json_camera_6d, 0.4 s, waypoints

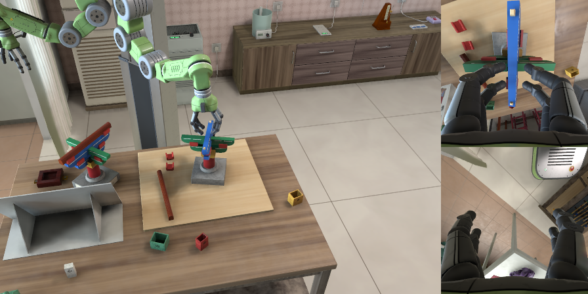R -964 -390 1906, 0 77 64, 80 39 -46, 126, tips 18 -74 147, 18 74 147, -18 74 147, -18 -74 147. L -47 -69 1513, 9 79 61, 99 -2 -12, 30, tips 18 23 146, 18 -22 146, -18 -23 146, -18 23 146. Base. Camera 1937, 0 -77 -64
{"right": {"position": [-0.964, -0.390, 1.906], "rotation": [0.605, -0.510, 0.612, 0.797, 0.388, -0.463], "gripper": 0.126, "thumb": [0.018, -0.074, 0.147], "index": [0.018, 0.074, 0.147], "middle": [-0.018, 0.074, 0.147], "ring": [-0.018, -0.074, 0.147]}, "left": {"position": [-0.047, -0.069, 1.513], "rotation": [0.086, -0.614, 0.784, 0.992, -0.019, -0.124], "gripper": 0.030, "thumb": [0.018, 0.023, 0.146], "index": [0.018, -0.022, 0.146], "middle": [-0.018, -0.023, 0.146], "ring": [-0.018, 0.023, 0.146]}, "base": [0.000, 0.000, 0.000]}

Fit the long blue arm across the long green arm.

{"right": {"position": [-0.965, -0.390, 1.907], "rotation": [0.604, -0.510, 0.612, 0.797, 0.387, -0.464], "gripper": 0.126, "thumb": [0.018, -0.074, 0.147], "index": [0.018, 0.074, 0.147], "middle": [-0.018, 0.074, 0.147], "ring": [-0.018, -0.074, 0.147]}, "left": {"position": [-0.051, -0.052, 1.530], "rotation": [0.099, -0.558, 0.824, 0.960, -0.166, -0.227], "gripper": 0.029, "thumb": [0.018, 0.023, 0.147], "index": [0.018, -0.024, 0.147], "middle": [-0.018, -0.023, 0.147], "ring": [-0.018, 0.023, 0.147]}, "base": [0.000, 0.000, 0.000]}
